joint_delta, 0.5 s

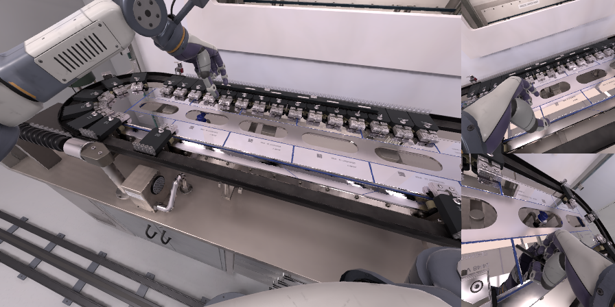R joints 66 123 -94 94 -114 42 -115, 191 -792 -5, 0 0 -100, 26 -97 0, 9, tips 17 30 106, 18 64 107, 6 43 75, -10 40 66, -22 39 60. L joints 98 18 -74 83 91 -66 44, 569 -93 241, -22 -36 -91, -85 53 0, 37, tips 15 -11 125, 15 -82 126, 6 -44 74, -10 -40 66, -21 -39 60. Torso joints 749. Base. Camera 127 -17 460, 66 -16 -73, -23 -97 0

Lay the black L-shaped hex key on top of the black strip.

R500499498499500500501492t500505500i500493500m500500500r500500500l501500500 L500499500499500500500499t501501500i500500500m500500500r500500500l500500500 B500500500
